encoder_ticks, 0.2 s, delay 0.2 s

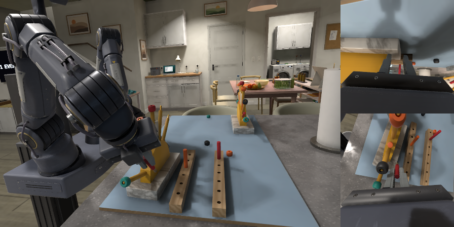R joints 6 29 -32 78 32 85 28, 481 -339 134, 9 61 -79, 93 24 29, 11. L joints -56 43 -11 117 -108 28 130, 449 -87 55, 70 -20 -68, 26 97 -2, 30. Torso joints 529. Base. Camera 648 -762 361, -23 94 -25, 97 22 -7
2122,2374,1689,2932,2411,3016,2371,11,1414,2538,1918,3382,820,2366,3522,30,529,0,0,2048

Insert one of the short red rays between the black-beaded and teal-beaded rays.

2256,2409,1727,2932,2519,3147,2232,0,1416,2558,1914,3376,837,2357,3503,30,528,0,0,2048
